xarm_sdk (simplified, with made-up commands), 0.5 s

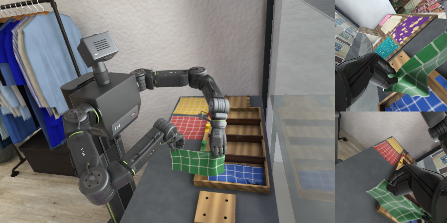R 379 -12 192, 0 0 -100, -25 97 0, 2, tips 13 39 102, 18 51 104, 3 55 105, -11 51 103, -23 52 92. L 550 30 182, 0 0 -100, -24 97 0, 1, tips 12 -27 104, 19 -38 104, 4 -43 104, -10 -38 103, -23 -40 92. Base. Camera 841 -672 844, -50 71 -49, 86 49 -15
right.set_servo_cartesian([378.9, -11.8, 191.7, -179.9, 0.3, -165.5])
right.set_gripper_position(17)
right.move_thumb(13.4, 39.0, 101.9)
right.move_index(17.8, 51.1, 104.4)
right.move_middle(3.4, 55.4, 104.6)
right.move_ring(-10.8, 50.8, 102.5)
right.move_little(-23.4, 51.9, 91.9)
left.set_servo_cartesian([549.9, 30.2, 181.5, 180.0, 0.0, -165.8])
left.set_gripper_position(8)
left.move_thumb(12.5, -27.2, 103.8)
left.move_index(18.7, -38.1, 103.9)
left.move_middle(3.6, -43.0, 104.2)
left.move_ring(-10.1, -38.4, 102.6)
left.move_little(-23.4, -39.7, 92.0)
base.move(0.0, 0.0, 0.0)

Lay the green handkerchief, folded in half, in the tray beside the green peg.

right.set_servo_cartesian([379.0, -10.0, 191.7, -179.9, 0.2, -165.5])
right.set_gripper_position(5)
right.move_thumb(13.6, 40.5, 101.5)
right.move_index(17.7, 49.6, 104.2)
right.move_middle(3.3, 55.8, 104.7)
right.move_ring(-10.8, 50.7, 102.5)
right.move_little(-23.3, 52.4, 91.9)
left.set_servo_cartesian([550.6, 32.3, 181.3, 180.0, 0.0, -165.8])
left.set_gripper_position(0)
left.move_thumb(13.0, -33.9, 102.0)
left.move_index(17.5, -33.8, 102.0)
left.move_middle(3.6, -42.8, 104.1)
left.move_ring(-10.0, -38.2, 102.5)
left.move_little(-23.3, -39.7, 92.0)
base.move(85.0, 91.3, -0.1)
